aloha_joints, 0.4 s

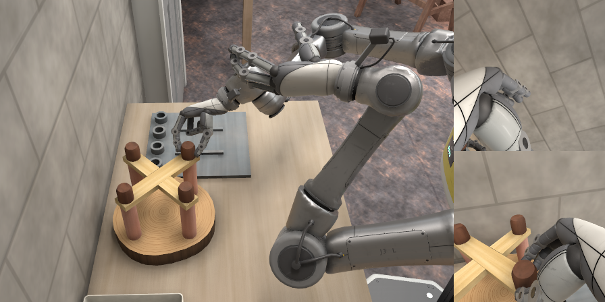R joints 63 50 -67 107 34 -53 112, 740 -71 208, 16 61 -78, 97 -26 0, 30, tips 14 25 134, 26 71 135, 6 71 135, -11 47 60. L joints 65 16 -18 142 10 -110 142, 551 51 605, 57 -82 11, -81 -53 24, 104, tips 9 10 133, 25 -112 135, 6 -113 135, -11 -113 131. Torso joints 703. Camera 514 772 1024, 11 -72 -69, -99 -15 0
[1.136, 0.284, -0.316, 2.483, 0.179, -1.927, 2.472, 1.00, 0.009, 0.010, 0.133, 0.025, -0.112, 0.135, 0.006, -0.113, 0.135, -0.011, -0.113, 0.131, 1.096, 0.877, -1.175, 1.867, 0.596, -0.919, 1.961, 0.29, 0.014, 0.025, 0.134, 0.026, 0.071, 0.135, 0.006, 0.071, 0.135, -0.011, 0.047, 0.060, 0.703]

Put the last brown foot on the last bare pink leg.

[1.136, 0.284, -0.316, 2.482, 0.179, -1.925, 2.472, 1.00, 0.009, 0.010, 0.133, 0.025, -0.112, 0.135, 0.006, -0.113, 0.135, -0.011, -0.113, 0.131, 1.095, 0.878, -1.174, 1.866, 0.597, -0.917, 1.959, 0.31, 0.014, 0.024, 0.134, 0.026, 0.072, 0.136, 0.007, 0.072, 0.135, -0.011, 0.046, 0.060, 0.703]
